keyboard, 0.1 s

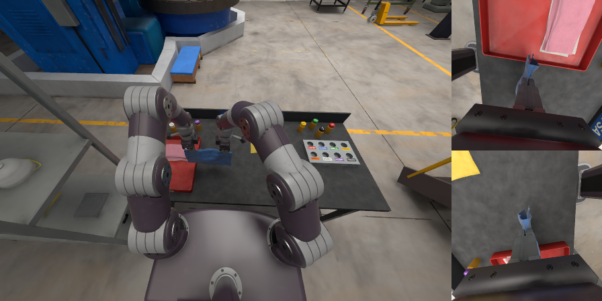R -2 670 455, 0 100 0, -7 0 -100, 2. L -181 671 465, 0 100 -1, 7 1 100, 2. Base. Camera 879, 0 82 57, 100 0 0

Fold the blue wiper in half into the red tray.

R> x2 L> x1 B -1 29 -0.1
